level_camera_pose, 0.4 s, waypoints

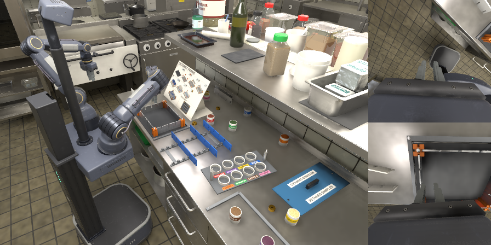R -212 902 1506, 0 100 0, 59 0 -81, 21. L -636 759 1558, 1 100 0, 88 -1 -47, 18. Base. Camera 1009, 0 59 81, 100 0 0
R447726627500600500559500419021 L341690639501600500588499453018 B500500500

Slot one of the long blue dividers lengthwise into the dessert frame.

R481725603500600500589500455021 L341690639500600500588500453018
